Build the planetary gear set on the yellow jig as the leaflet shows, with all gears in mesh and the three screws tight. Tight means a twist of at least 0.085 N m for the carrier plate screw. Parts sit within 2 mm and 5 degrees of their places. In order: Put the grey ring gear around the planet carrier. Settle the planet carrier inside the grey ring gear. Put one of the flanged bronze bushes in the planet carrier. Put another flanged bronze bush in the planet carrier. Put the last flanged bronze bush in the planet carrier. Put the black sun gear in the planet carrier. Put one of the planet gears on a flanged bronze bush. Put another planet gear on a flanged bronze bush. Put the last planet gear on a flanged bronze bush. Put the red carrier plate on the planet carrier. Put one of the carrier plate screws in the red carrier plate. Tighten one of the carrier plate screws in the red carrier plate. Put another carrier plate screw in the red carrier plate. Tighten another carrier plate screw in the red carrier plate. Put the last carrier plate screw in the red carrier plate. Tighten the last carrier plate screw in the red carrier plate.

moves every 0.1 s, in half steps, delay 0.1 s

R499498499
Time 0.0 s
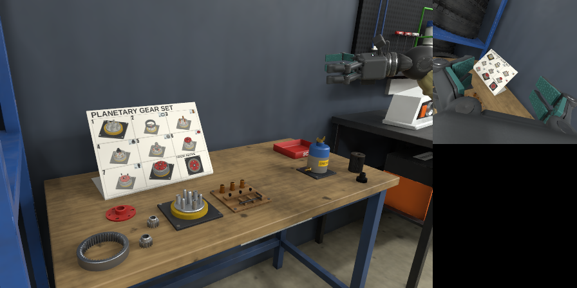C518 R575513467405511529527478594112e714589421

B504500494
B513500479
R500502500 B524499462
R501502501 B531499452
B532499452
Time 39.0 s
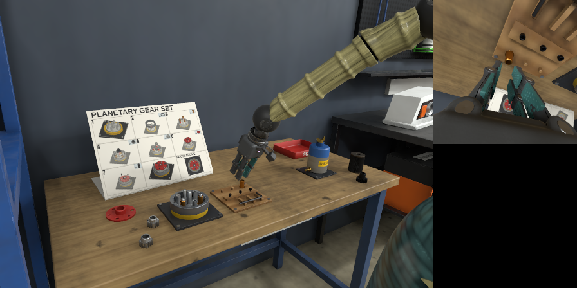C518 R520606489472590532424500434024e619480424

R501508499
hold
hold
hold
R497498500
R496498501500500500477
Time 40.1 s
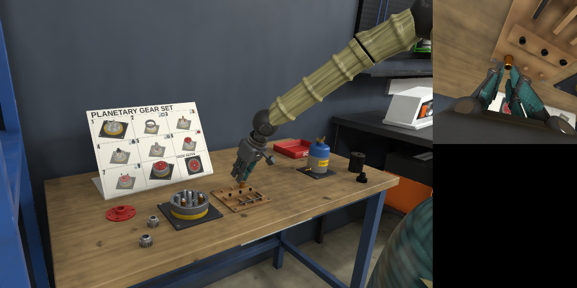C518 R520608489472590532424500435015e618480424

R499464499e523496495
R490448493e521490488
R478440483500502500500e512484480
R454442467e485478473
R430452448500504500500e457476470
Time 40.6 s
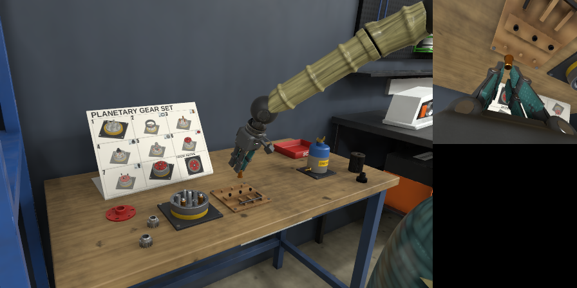C518 R514594485472590532424499435015e620477420

R412468438499504501500
R406480432497504503500
R406492432499504501500
R406498432500504500500e410486465
R410504437500504500500e413492465
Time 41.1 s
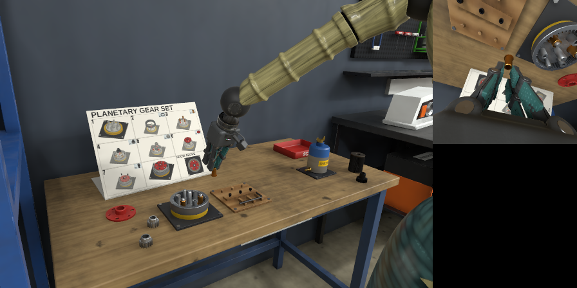C518 R489590467473591533421499439015e598471410

R423506444501504499500e418494462
R441506457e435498468
R457506467501502499500e452500477
R472508480
R483508488
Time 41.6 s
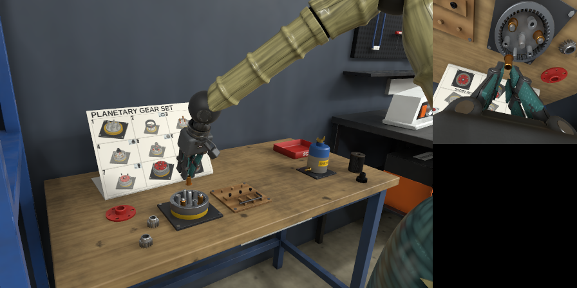C518 R475591457475591535419501441015e583470403

R492508494
R497506497
R499504499
hold
hold
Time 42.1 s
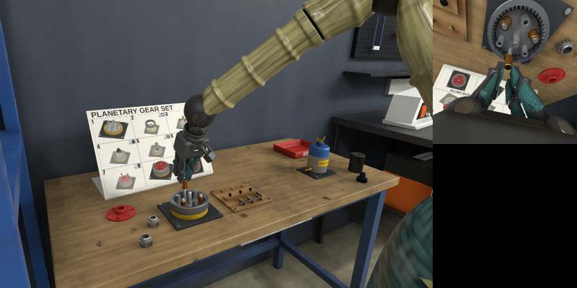C518 R473593456475591534419501441015e579471402

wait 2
R500502500500500503500
R500506503497500506500
R501508504497498506500
R501510501497498503500
R499510499499500501500
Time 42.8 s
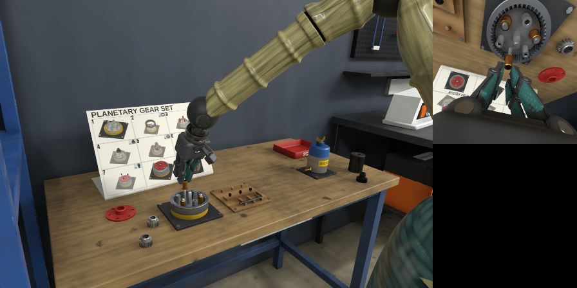C518 R473595456472590533420497440015e581472404

R499510499
R500510500
R500510500
R500510500
R500510500
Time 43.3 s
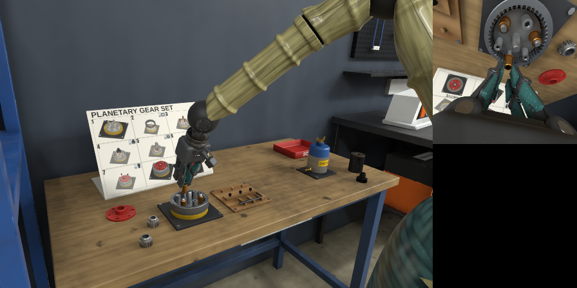C518 R473598456472590532420496440015e579472404

R500510500
R500510500
R500512500
R500512500
R500510500
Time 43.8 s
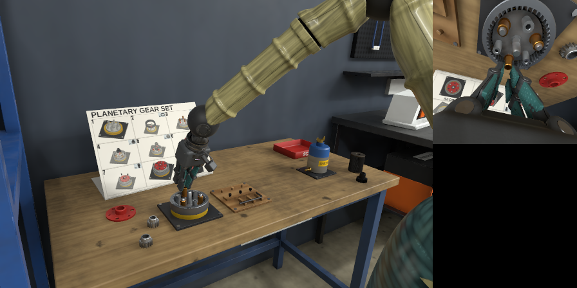C518 R473601456472590532420496440015e577473404

R500510500
R500510500
R500510500
R500506500e500504506
hold
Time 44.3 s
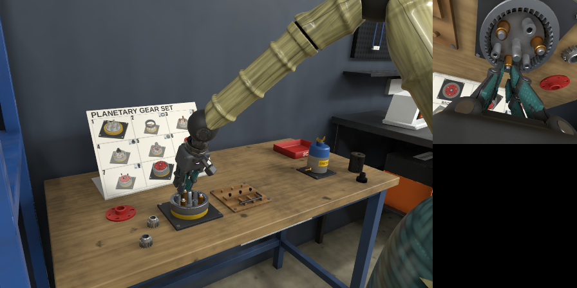C518 R473603456472590533420496440015e576474404

hold
R500502500500500500510
R500502500500500500508
hold
R500500500
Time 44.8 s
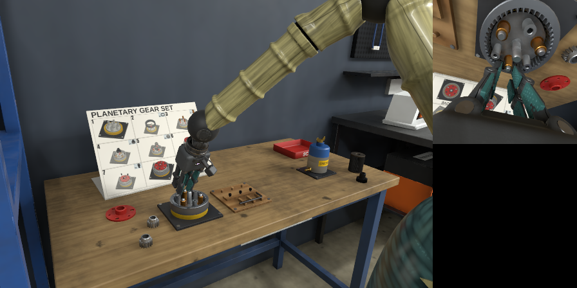C518 R473604456472590533420496440023e576474405

R500496500
R500482500
R503464500500500500512
R521444502500502500500
R544436505497504500500
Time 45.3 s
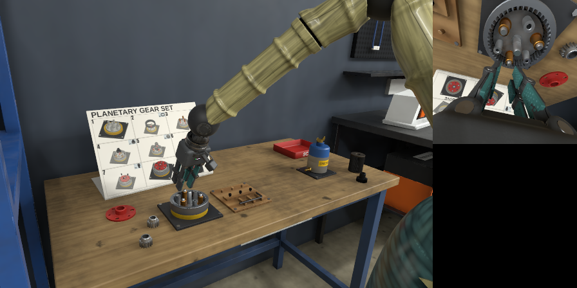C518 R475596457472590533419497441035e581472404

R573442509496506501500e593476504
R599456515497506503500e610478504
R613470518496506504500
R619482518494508503500
R620492520496510501500
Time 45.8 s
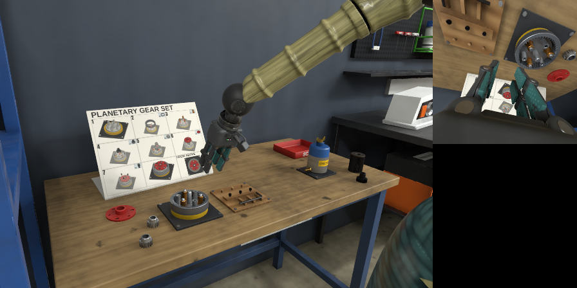C518 R498586460471590531417492445035e604467404

R620496523496510501500e605496496
R618498524496512501500e603502497
R620502528497512500500e595504488
R620502528499512499500e588502481
R613500527500514497500e578502480
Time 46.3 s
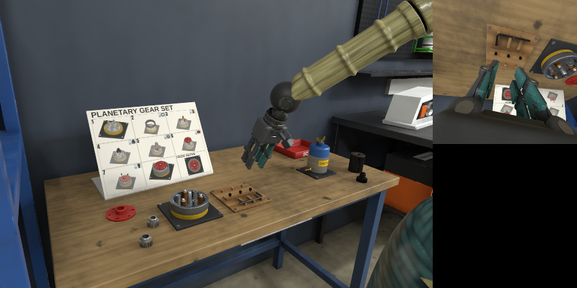C518 R534585468473591532411489455035e638466401

R583500522500512497500
R549502513
R534502512501504496500e517502492
R532500510501506496500e525508500
R534500509e565536529
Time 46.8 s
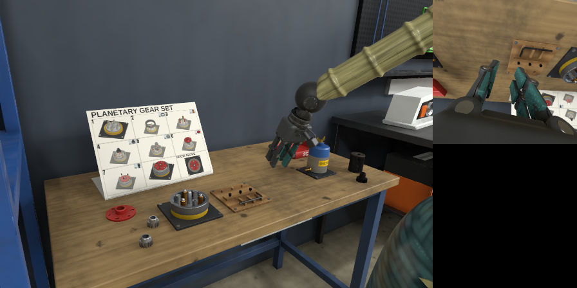C518 R549585472476591534409491461035e648467398

R532500510500504497500e596564552
R535502513501504499500e600578556
R539500515501506499500e603590554
R545500515501506499500e603600551
R551502518501506499500e598606547
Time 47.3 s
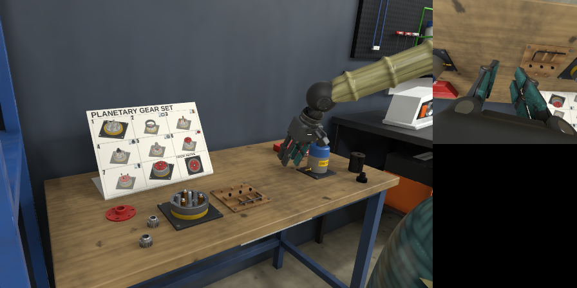C518 R559585475479591535407492465035e672484410

R552502519500508497500e587606541
R552500519500508497500e580610534
R559500521500508497500e579622529
R566500525500508497500e575628525
R570502529500508497500e566630519
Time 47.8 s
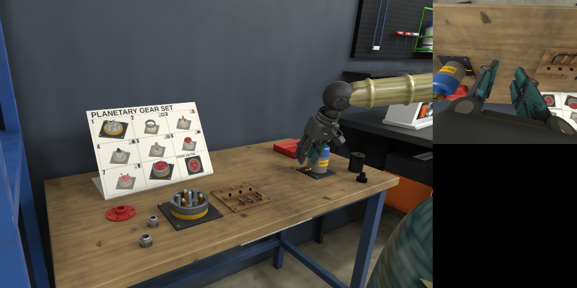C518 R578585482483591537404493472035e701523422

R577502534501510496500e559632512
R584500538503512494500e554634506
R591500542503512494500e542634503
R597502548503512494500e534638500
R600502551503512494500e528628495
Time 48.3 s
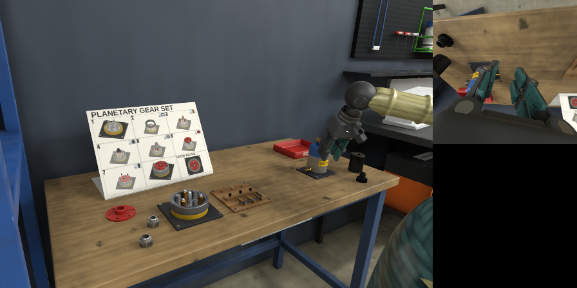C518 R602585493490591540402497482035e715562423

R600504551503512494500
R598508549501510496500
R589512545501508496500e519562479
R584518546503508497500e519544476
R581530546503508497500e519546473
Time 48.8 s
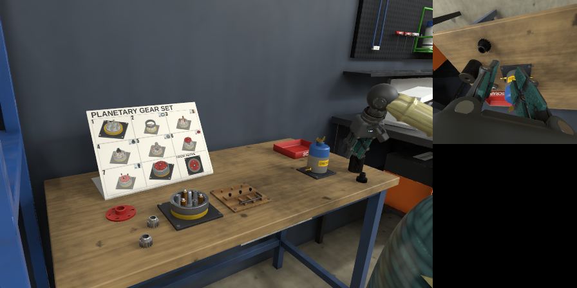C518 R626587505495591541400499490035e720582419

R579538543503508497500e516546473
R555540530e514530478
R527536516501502499500
R508532506
R497514500501502499500
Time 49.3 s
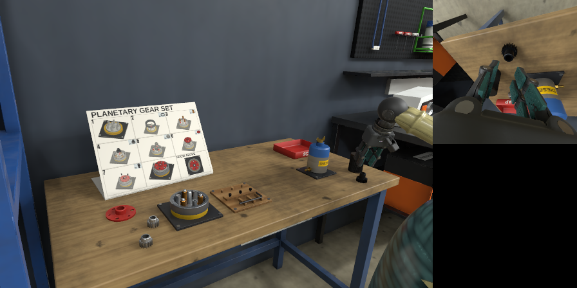C518 R641599514497591542400499495035e724592413

R493508496
R493502496
hold
hold
hold
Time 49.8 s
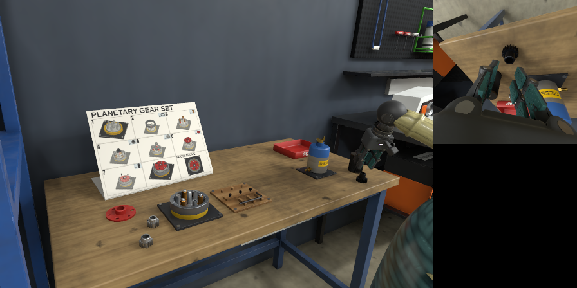C518 R641600513498591542400500496035e724591413

hold
R499502499
hold
hold
hold
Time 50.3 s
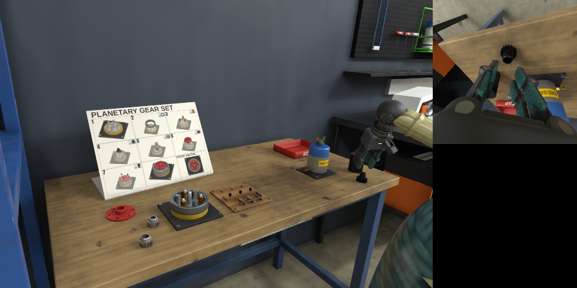C518 R640600513498590543400500496035e724592413

R504506504
R506508506
hold
hold
hold
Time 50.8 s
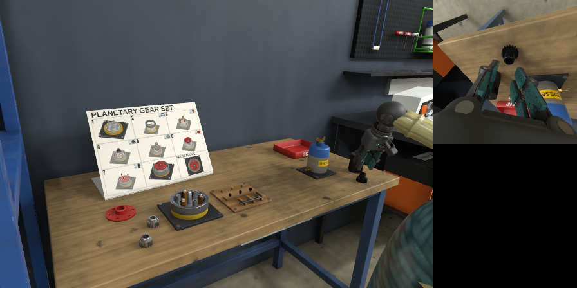C518 R641601514498591542400500496035e724593412

hold
R493510496
R492524494
R493526496501500499500
R497520497
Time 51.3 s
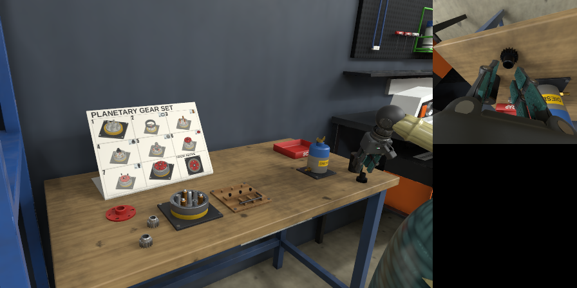C518 R641605514498591542400500496035e724593412

hold
R497502497
hold
hold
hold
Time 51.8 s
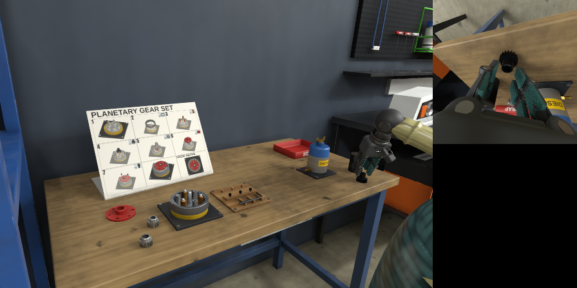C518 R641607513498590543400500496035e725594411

hold
R500500500
hold
R500500500
R499498499
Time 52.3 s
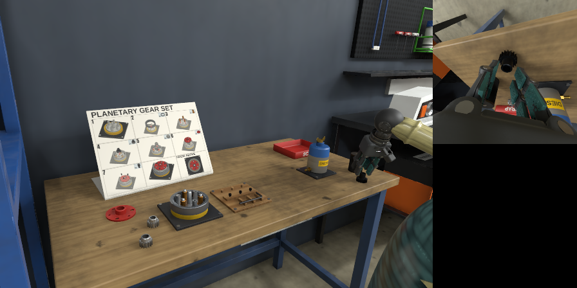C518 R640607513498590543400500496035e725594411

hold
hold
hold
R501500501
R503502503500500500465
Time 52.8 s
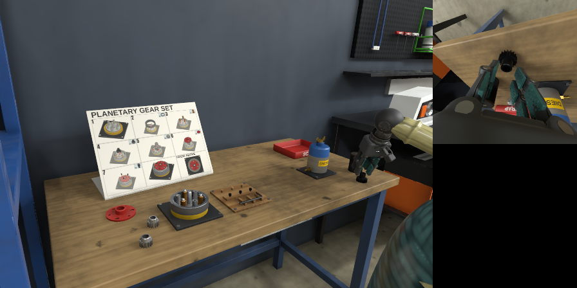C518 R641607513498590543400500496035e725594411

hold
hold
hold
R500494497
R497476497500498500500
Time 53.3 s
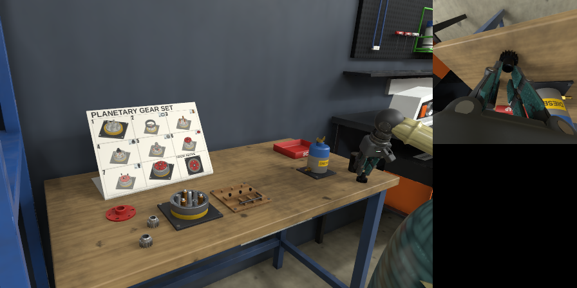C518 R641607514498590543400500496022e725594411

R493452496500496500500
R483424488497492497500
R468404478496486496500
R445402464497482494500
R424414451497480494500
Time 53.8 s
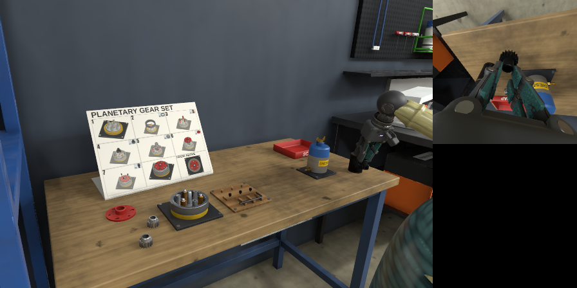C518 R637590511496591541401501487022e723587415

R409434444499478496500
R400454438499476496500
R396470436500474494500
R393482436501472496500
R392494438501470496500
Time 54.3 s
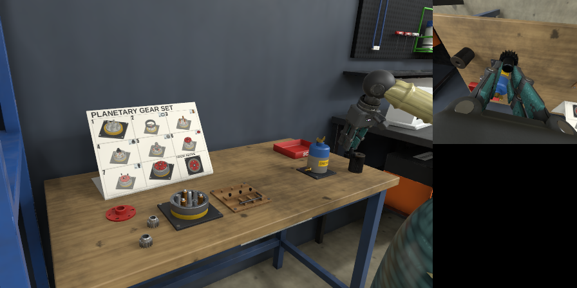C518 R612577496492592539406507466022e716570424

R393500442501470496500
R395504446503468497500
R399506448501466499500
R402506451500466497500
R395504452500466497500
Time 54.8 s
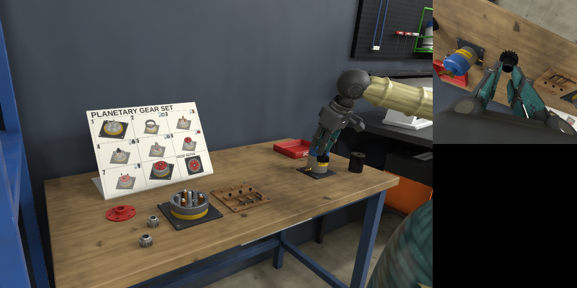C518 R580576478485591538423513438022e703550432

R385500450500466497500e433436535
R382498448501466496500e429440536
R382500450503466497500
R385500456501466499500
R386500460497466500500e412450530
